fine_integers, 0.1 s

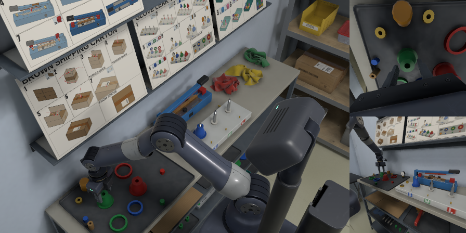R 551 251 903, -1 -1 -100, 26 -97 0, 51. Base. Camera -157 665 2114, 45 -54 -71, -77 -64 0
55064,25066,90306,31090,4064,-131,5076,0,0,0

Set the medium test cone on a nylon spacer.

55303,25126,89913,31096,4063,-95,5076,3,-1,3
